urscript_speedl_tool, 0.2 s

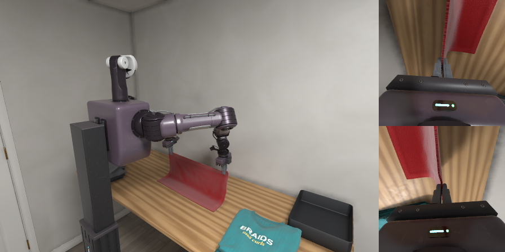R 219 581 1130, 11 99 13, 65 -17 74, 3. L -144 581 1453, 11 99 13, -65 17 -74, 3. Base. Camera 779, 0 24 97, 100 0 0

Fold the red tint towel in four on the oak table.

speedl(in_tool([-0.001, 0.056, 0.070, 0.05, 0.00, 0.00]), a=5) # right
rq_move(254) # right
speedl(in_tool([0.000, -0.053, 0.066, -0.09, 0.02, -0.01]), a=5) # left
rq_move(254) # left
set_base([0.000, 0.000, 0.00])
